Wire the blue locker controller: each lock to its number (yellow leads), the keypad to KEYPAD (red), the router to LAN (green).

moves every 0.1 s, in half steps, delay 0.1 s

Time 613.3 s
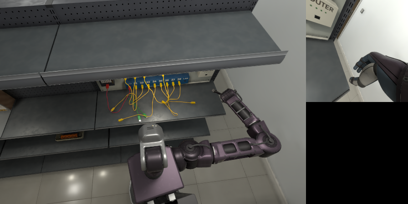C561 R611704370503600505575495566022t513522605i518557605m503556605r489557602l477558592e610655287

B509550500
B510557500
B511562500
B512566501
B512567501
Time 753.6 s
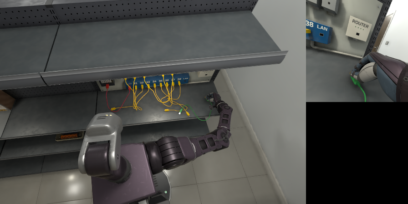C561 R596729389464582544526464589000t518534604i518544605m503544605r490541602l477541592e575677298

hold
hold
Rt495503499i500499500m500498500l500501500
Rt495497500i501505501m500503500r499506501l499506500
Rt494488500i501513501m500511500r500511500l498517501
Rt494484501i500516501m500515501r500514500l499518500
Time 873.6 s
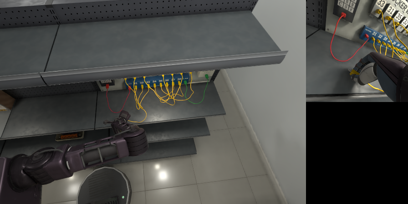C561 R450724348477596518537491592009t513529604i517551605m503551605r489547602l477547592e483637283

R551458464523546510500r501498499
R560468469527552509500t501515494i500490496m500495498
R567480477524552503500t501517493i500489496
R571492485521550496500t501519493i500488496m500494498
R578502493510546488500
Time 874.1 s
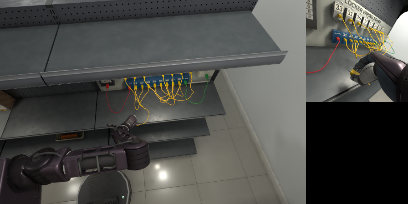C561 R464717342484589544569478569009t513529604i518551605m503551605r490547602l477547592e484634274

R581508503500542482500t501517494i499489496
R582506511493538479500t501519493i499488496
R579502518493534479500
R576492524497534486500t501519492
R568478528505532493500
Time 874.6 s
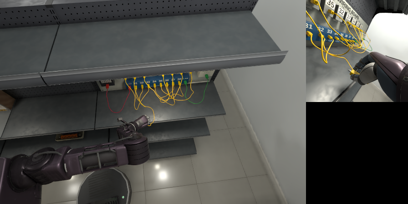C561 R486718344513589544584466542009t513530604i517551605m503551605r490547602l477547592e484636278

R562462533514530502500t500515494i500489496m501495498r500499500
R555446537523528509500t500512496i500491497m501496498
R546436541529526517500
R537430546531524520500t500514495
R529426552532522522500t500516494i499490496m500495498r500498499
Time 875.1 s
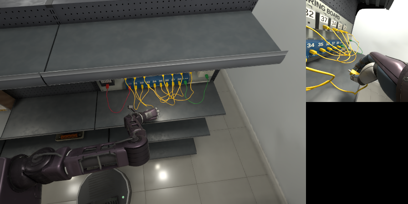C561 R501706354519582554594469514009t513529604i518551605m504551605r490547602l477547592e484635277

R521424557529518521500t501518493i499489496
R513428563519514519500t501519492
R508434568509510518500i500488496m500494498
R499446577496504513500
R492458581481500507500t500515494i500489496m500495498r500499500
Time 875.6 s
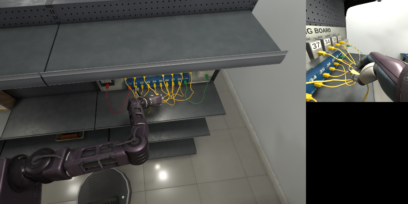C561 R506687372513576564599486497009t513530604i518551605m503551605r490546602l477547592e483636281

R484470587467496501500t500513496i500490497
R481480589457492500500t500512496i499491497m500496498e463506607
R479490581456490498500t500514495
R480496569461490498500t501517494i499491496m500496498
R483500549471494497500t501519493i500489496m500495498r500498499
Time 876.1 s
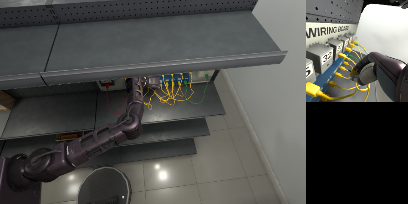C561 R502684391509593536599488507009t513529604i517551605m503550605r490546602l477547592e473637305

R488498533480496497500e462490561
R493498517490498498500t500516494i500490496e476486535
Rt500513496i499491497m501496499r500499500
R497498499499500498500m501496498
R498498496499500498500
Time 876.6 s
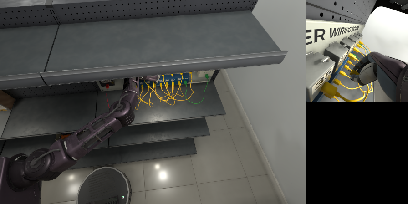C561 R500684396509596528599488511009t513529604i518551605m503551605r489546602l477547592e468636313

hold
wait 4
R498498496
R500496496
hold
R498498496
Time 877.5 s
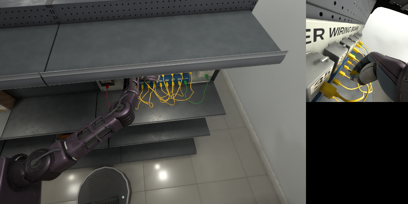C561 R500684396509596527599487511009t513529605i517551605m504550605r489546602l477547592e468636313

hold
hold
R496496509500496500500
R493496522500494500500
R492496524502494499500
R493498522
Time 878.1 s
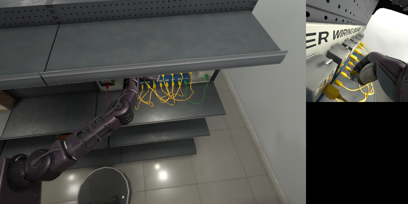C561 R500683400509596528598487514009t513529605i517551605m504550605r489546602l477547592e465636316

R497498515
R497498511
R497498506
R496498505
R497498504
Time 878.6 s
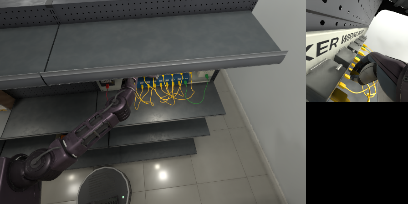C561 R499683403509596528598487514009t513529605i517551605m504550605r489546602l477547592e463636319

R497498504
R496498502
R496498502t500514495i500492497m500497499
R495498503t500515494
R496498505t501517494i500490497m500496499
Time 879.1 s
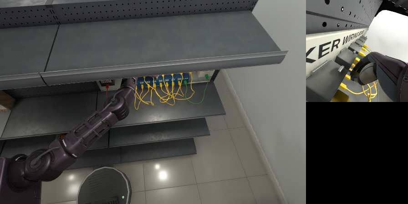C561 R499683404509596528598487514009t512529604i517551605m503551605r489546603l477547592e461637321

Rt502519493i500489496m500495498
R495498503500498500500t502519492
hold
hold
R493498504t503523490i499487494m500494497r501497499
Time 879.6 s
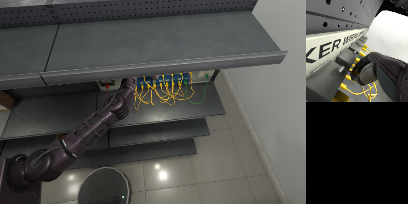C561 R500683404509596528598487514009t512529604i518551605m503551605r489547603l477547592e461637321

R491500505t504530485i499482492m501491496
R489500506t505531484r501496498
R490500507t505532483i499481492m501491496r501495498
R489500508i499482492l500499500
hold
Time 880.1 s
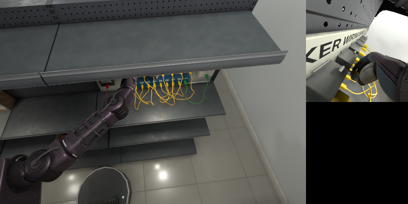C561 R500684404509596528598487514008t513530604i520550605m504551605r490546603l477547592e460637321

Rt505533482i496482492m500490496
hold
hold
hold
Ri504480492r501496498
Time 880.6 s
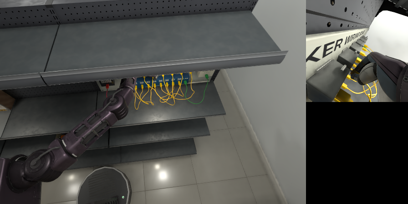C561 R499684404509596528598487514007t514531604i513552605m503550605r490544602l477546592e460637321

hold
hold
R497498506
R501498506
R500498509
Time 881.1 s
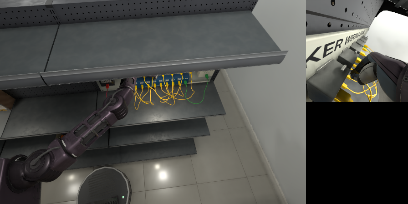C561 R499684404509596528598487515007t515531604i513551605m503550605r490543602l477546592e460637322

R498498510
R498498513
hold
hold
R498502510
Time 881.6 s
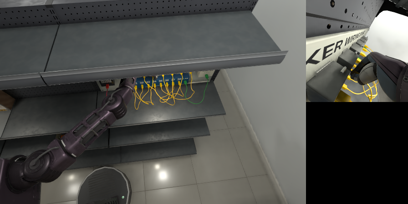C561 R499683405508596528598487515007t514530604i514551605m503550605r489544602l477546592e459637323

hold
R498502510
R499502512
hold
hold
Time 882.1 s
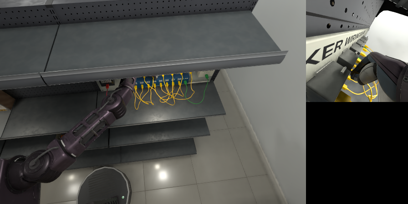C561 R499684405508596528598487515007t513530604i514551605m503550605r489544602l477546592e458638323

hold
R497502515t505534480
R496502518t506535480
Rt505535480i503479491m501489496l500499500
hold
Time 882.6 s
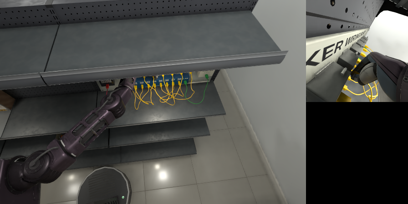C561 R500684405509596527598487514008t512530604i514550605m503550605r489545602l477546592e457638324

hold
R491504518
R490504521
Rt507536479i500479490m501488494l500499500
hold
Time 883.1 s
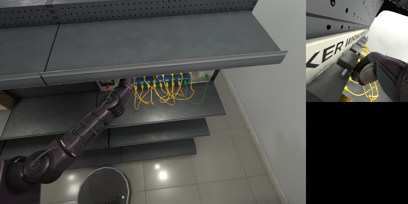C561 R500684405509596528598487514008t510530604i516550605m503551606r489547603l477545592e456638325

hold
R489504517t507538477i498478489
R488504515
R486506516
hold
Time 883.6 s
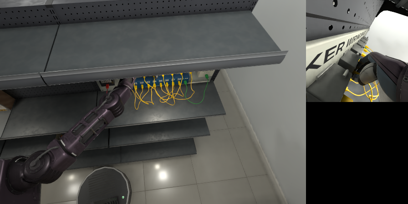C561 R500684406509596528598487514008t511530604i518550605m504550605r489547603l477545592e455638326

hold
R484506517
hold
hold
R488504511
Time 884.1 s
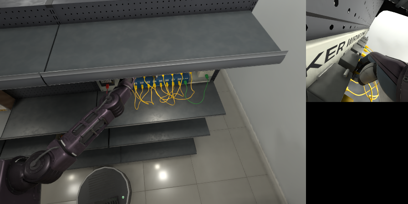C561 R500684406509596528598487513008t512530604i518550605m504551605r489547603l477545592e455638326

R490502507
R494500501
R495498496
R496496493
R496496493
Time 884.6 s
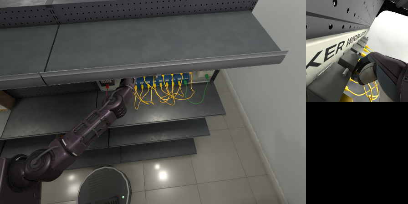C561 R499684406509596528598487515008t513530604i518551605m504550605r490546603l477545592e459637322

R496496493
Rt505536480i498479491m500488495
Rt503530485i498482493m500490496r500496498
Rt504533482i498480491m500489495r500495498
Rt503530484i499480492m501489495
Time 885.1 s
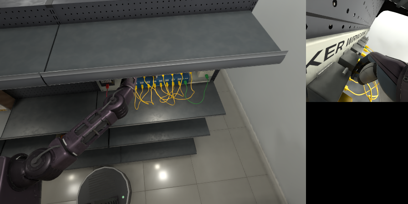C561 R499684406508596528598487515008t514530604i517551606m503550606r489546602l477545592e460637322

Rt504534482i499478491m501488495
Rt502529486i497482493m500490496
R498498496t501526488i497484494m500492497r501498499l499501500
R496498497t500513495i499493497m500498498r500504500l499506500
R496498497t499497499i501503499m500506499r500508500l499510500
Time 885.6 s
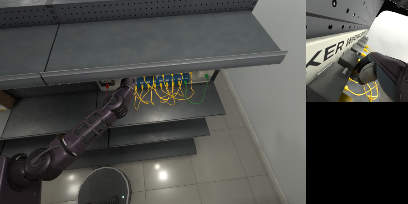C561 R499684406508596528598487515008t514530604i517551606m503550606r489545602l477545592e460637322

Rt499491500i501507499m500508499r500510500l500510500
Rt499489500i501507499m500507500r500509500l500508500
Rt499491500r500507500l501507500
Rt499497500i500502500m500501500
R497498495l500503500
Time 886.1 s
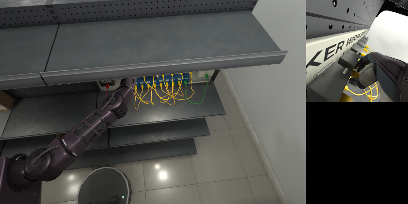C561 R499684406508596528598487515027t513519604i518559605m504559605r489558602l477559592e459637322

R498494492t500501500i500499500
R498484488
R496472479
R496462471
R495460464
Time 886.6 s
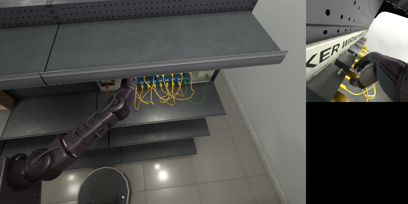C561 R499680403509596528598487515025t512520604i518558605m504558605r489559602l477560592e462636320

R495462464
R496472471
R496482479
R496492488
R495496496
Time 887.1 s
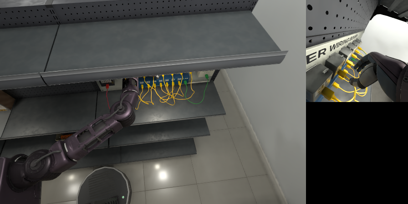C561 R499673396509596528598487515025t512520604i518558605m504558605r489559602l477560592e469634312

hold
hold
hold
R495498494502496499500
R488498490504492498500
R482498487506486499500
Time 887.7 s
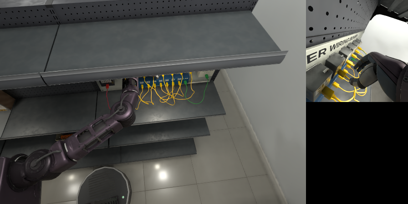C561 R498673396508595529598487516025t512520604i518558605m504558605r489559602l477560592e470634310

R477498485509480500500
R472496481512472501500
R467496476513468500500
R464496474515466499500
R463498476515466499500
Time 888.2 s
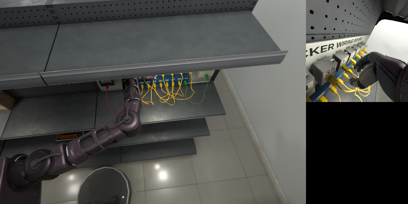C561 R493673393503593537593484533025t512520604i518558605m504558605r489559602l477560592e476635300

R467498479513468500500
R470498482511472499500
R477498487507480501500e511508469
R484500490504486500500e504508482
R491500496503492501500e502506490
